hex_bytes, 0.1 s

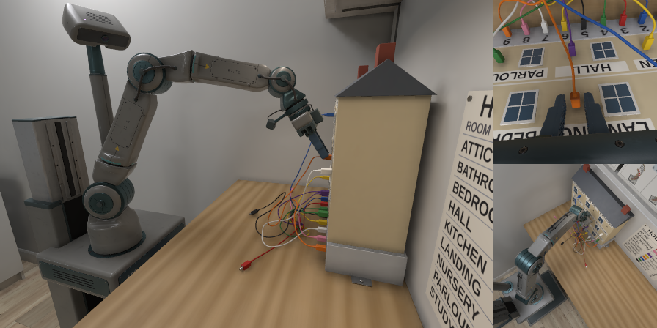R 211 152 660, 52 84 -16, 31 -1 95, 23. Base. Camera 1268, 0 26 96, 100 2 0

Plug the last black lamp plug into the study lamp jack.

8867FD762800800800CB0800800800
